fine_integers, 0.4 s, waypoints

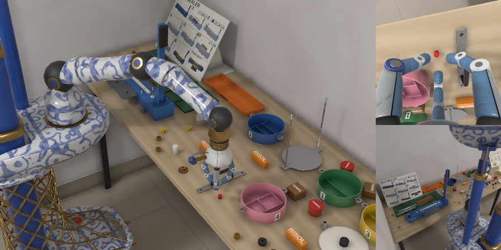R 366 -549 73, -1 1 -100, 64 77 0, 31, tips 0 -24 146, 20 12 146, -21 12 146. Base. Camera -400 -1642 1245, 42 70 -58, 86 -52 0
36614,-54892,7335,-10676,-29451,-57,3136,0,-2365,14630,2033,1196,14648,-2054,1201,14612,0,0,0

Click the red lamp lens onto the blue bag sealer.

36916,-55057,4368,-10734,-29521,88,3118,0,-2171,14631,1848,1050,14653,-1983,1156,14616,0,-22,-1
